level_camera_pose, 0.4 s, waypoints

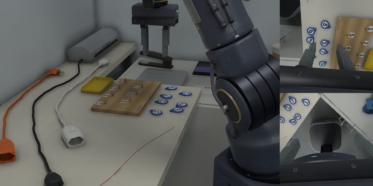R 239 199 1145, 0 100 0, 88 0 47, 110. L 33 313 1046, 0 100 0, -95 0 30, 41. Camera 487, -1 38 92, 100 2 0
R560550536500600500588500547110 L508578512500600500405500530041

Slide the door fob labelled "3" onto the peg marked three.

L527610521500600500430500572041
